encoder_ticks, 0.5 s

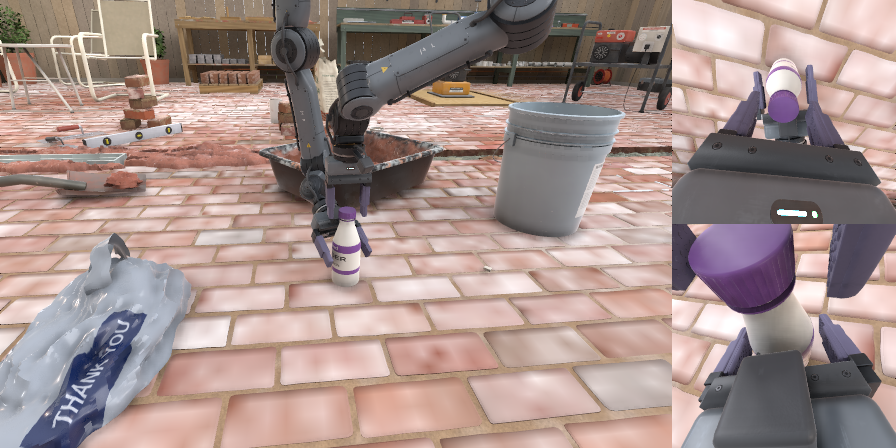R joints -5 7 -81 24 44 30 46, 200 -83 78, 66 56 -50, 64 -77 -1, 94. L joints 34 -5 -103 68 -57 -48 -3, 191 -90 189, 0 0 -100, 38 -92 0, 66. Torso joints 16. Base. Camera 944 49 522, -88 -19 -43, -22 98 1
1996,2130,1125,2323,2545,2389,2569,94,2439,1995,877,2819,1398,1506,2013,66,16,0,0,2048

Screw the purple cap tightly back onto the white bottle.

1968,2222,1069,2451,2593,2329,2572,94,2448,2003,902,2870,1333,1483,2049,66,16,0,0,2048
